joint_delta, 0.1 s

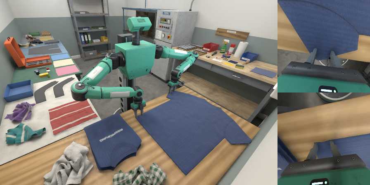R joints 78 56 -98 130 -117 78 -103, 452 -226 835, 17 0 -99, 0 100 0, 43. L joints 75 63 -97 139 70 -82 77, 359 245 834, -1 0 -100, -1 -100 0, 47. Torso joints 599. Base. Camera 1022 -647 1555, -66 48 -58, 57 82 3

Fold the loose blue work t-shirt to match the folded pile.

R497493499498497501506492 L498500498499497502500494 B500500500
